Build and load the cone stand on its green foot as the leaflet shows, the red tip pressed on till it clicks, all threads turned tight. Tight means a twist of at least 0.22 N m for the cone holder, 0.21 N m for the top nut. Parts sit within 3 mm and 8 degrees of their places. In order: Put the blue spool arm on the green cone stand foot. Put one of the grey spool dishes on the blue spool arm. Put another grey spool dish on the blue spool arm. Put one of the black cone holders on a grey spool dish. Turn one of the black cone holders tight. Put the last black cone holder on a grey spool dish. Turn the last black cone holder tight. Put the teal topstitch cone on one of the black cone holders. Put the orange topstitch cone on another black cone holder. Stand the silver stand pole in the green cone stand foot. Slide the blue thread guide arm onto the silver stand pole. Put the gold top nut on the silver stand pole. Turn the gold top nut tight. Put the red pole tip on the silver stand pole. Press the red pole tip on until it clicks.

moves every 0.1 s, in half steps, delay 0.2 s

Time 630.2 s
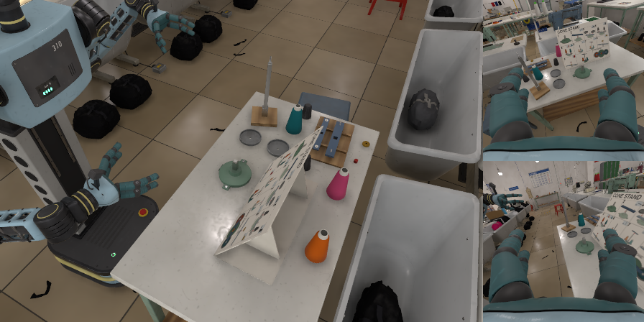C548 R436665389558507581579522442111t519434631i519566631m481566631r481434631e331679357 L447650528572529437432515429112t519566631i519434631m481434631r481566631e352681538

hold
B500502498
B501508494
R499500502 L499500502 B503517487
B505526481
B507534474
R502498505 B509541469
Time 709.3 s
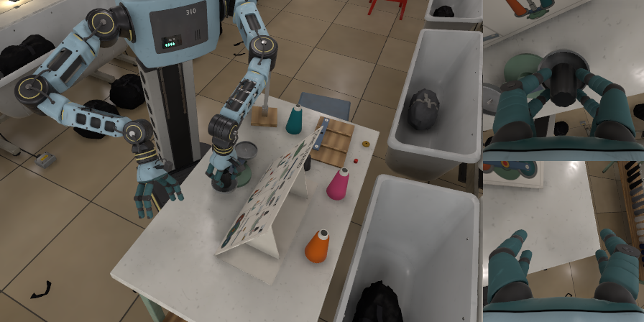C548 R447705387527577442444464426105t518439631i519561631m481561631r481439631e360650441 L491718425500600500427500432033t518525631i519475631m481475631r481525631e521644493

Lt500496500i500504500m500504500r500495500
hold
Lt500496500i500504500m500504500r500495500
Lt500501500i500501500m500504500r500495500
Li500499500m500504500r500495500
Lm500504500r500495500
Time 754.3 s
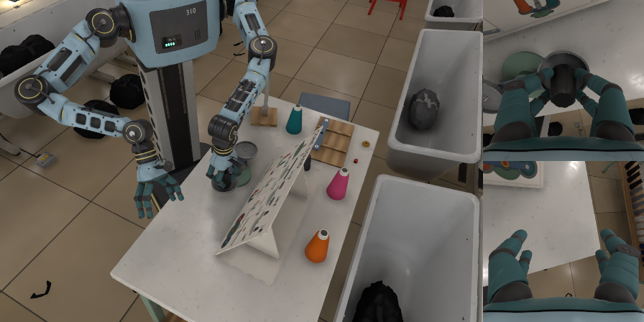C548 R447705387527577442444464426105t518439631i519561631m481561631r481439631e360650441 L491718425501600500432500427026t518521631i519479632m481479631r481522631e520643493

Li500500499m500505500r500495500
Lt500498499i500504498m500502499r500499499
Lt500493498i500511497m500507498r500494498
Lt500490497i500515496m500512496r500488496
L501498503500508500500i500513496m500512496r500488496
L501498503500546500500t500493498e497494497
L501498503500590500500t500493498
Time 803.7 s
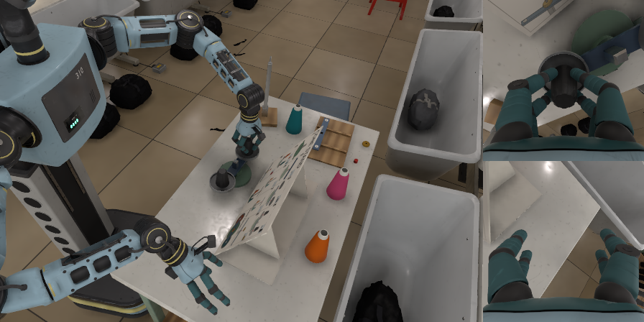C548 R490705329561577482518464408105t518439631i519561631m481561631r481439631e391650300 L511718462500600500405500468017t519517630i519484631m481483630r481519631e459633509

L497498501500634500500
L497498501500634500500
L499498502500634500500
L499498502500634500500e505500493
L499498502500634500500
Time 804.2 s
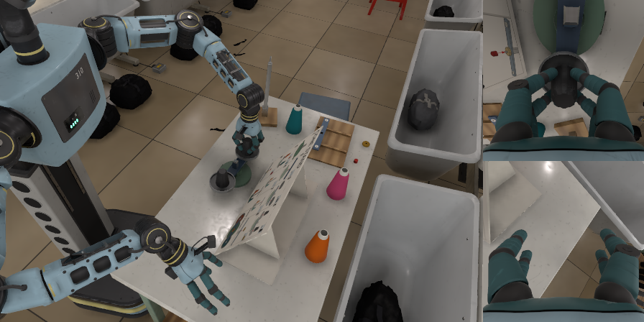C548 R490705329561577482518464408105t518439631i519561631m481561631r481439631e391650300 L511718462500600500426500567017t519517630i519484631m481483630r481519631e458633510

L499498502500636500500
L499498502500636500500
L499498502500634500500e501500496
L499498502500634500500
L499498502501634498500
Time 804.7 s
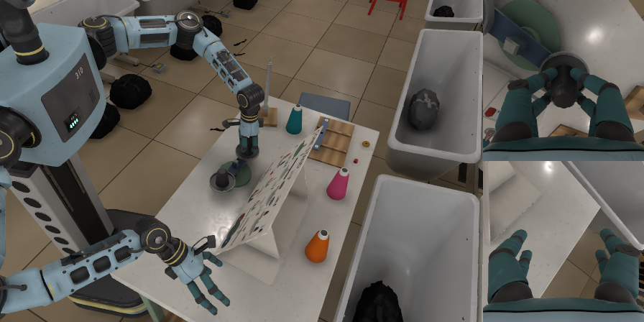C548 R490705329561577482518464408105t518439631i519561631m481561631r481439631e391650300 L511718462500600499515501599017t519517630i519484631m481483630r481518631e458633510

L499498502501634498500
L499498502501634498500e504496495
L499498502500634500500
L499498502500636500500
L499498502500636500500
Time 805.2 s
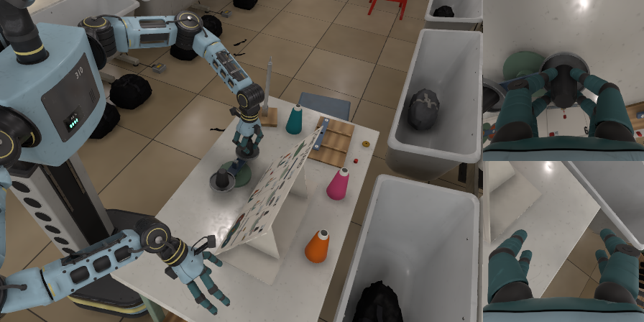C548 R490705329561577482518464408105t518439631i519561631m481561631r481439631e391650300 L511718462500600500585500552017t519517630i519484631m481483630r481518631e459633509

L500498500501636498500
L500498500501634498500e501498498
L500498500501610498500
L498496499500570500500
hold
